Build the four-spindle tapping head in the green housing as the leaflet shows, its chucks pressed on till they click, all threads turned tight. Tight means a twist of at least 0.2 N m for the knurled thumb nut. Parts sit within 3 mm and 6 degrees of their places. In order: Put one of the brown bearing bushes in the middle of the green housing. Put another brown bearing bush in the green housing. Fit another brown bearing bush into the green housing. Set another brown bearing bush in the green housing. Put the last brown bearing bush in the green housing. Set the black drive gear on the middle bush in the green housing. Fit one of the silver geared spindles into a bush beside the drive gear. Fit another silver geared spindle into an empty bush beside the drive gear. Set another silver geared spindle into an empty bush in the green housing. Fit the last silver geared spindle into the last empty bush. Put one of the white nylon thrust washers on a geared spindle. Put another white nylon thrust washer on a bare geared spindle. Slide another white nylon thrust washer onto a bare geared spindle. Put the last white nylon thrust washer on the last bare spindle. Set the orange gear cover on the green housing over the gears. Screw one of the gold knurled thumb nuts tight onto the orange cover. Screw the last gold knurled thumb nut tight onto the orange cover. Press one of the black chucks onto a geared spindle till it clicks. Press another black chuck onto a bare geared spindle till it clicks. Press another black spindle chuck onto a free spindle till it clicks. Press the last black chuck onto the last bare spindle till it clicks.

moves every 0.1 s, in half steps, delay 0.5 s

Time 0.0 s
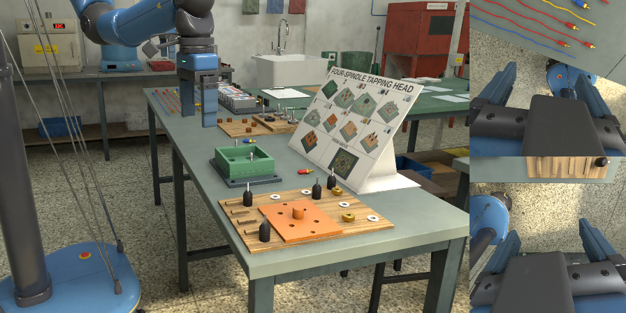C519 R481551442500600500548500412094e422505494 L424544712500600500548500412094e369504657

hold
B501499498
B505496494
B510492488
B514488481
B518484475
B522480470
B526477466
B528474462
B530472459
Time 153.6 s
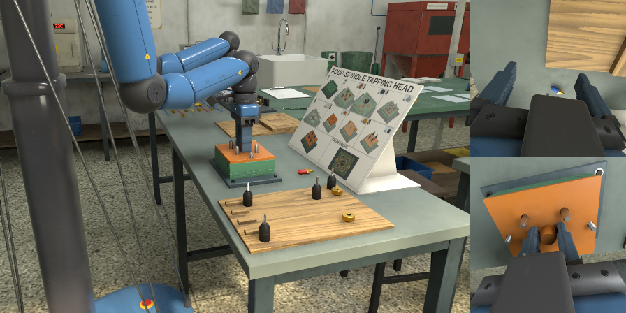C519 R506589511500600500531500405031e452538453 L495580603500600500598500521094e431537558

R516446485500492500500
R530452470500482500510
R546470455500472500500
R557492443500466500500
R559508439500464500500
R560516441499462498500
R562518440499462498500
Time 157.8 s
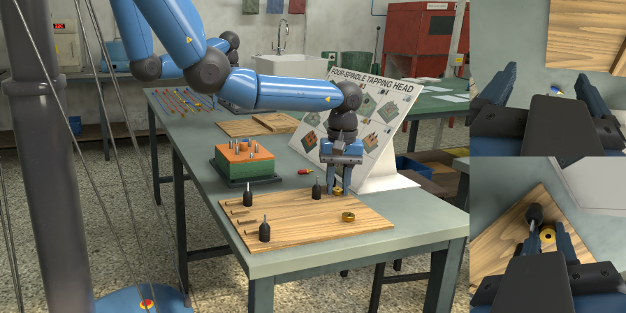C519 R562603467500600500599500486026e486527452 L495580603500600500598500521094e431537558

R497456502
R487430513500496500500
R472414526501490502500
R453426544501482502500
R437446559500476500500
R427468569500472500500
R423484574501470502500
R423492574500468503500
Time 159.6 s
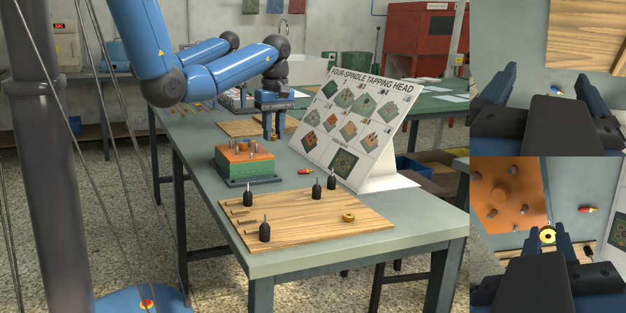C519 R522579507500600499592500540026e460536458 L495580603500600500598500521094e431537558

R477526523501490502500
R492530509
R498528501
R502516499
R502504499
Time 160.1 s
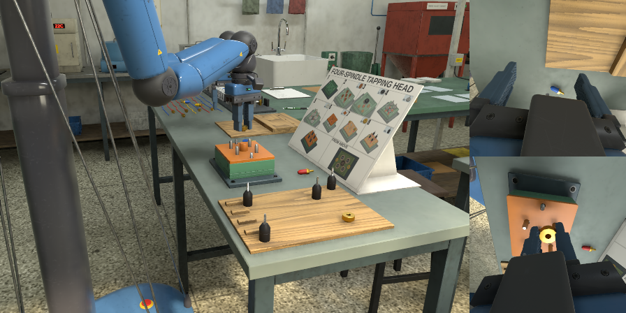C519 R503578525501600499578500562026e456535462 L495580603500600500598500521094e431537558

hold
hold
R500506500
R500512500
R499514498
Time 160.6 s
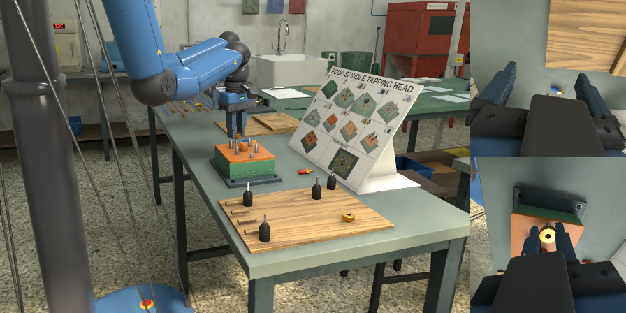C519 R501585527500600500577500564026e456536462 L495580603500600500598500521094e431537558

R499514498
R500510500
R500502500499500498500
R500502500
hold
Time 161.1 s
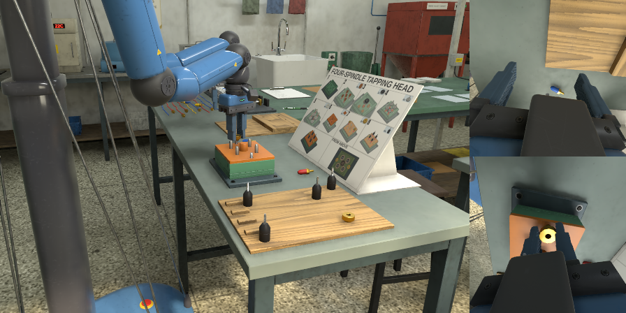C519 R501587527500600500577500564026e455536462 L495580603500600500598500521094e431537558

R500502500500506500500
R500502500500542500500
R500502500500582500500
R500502500500598500500
R500502500500602500500
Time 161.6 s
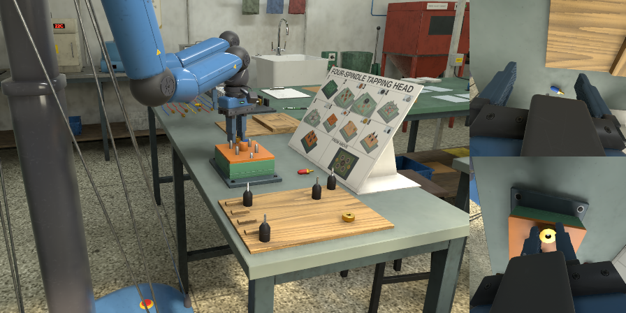C519 R501588527500600499577500564026e455536462 L495580603500600500598500521094e431537558

R500502500500602500500
R500502500500602500500
R500502500500602500500
R500502500500604500500
R500502500500604500500
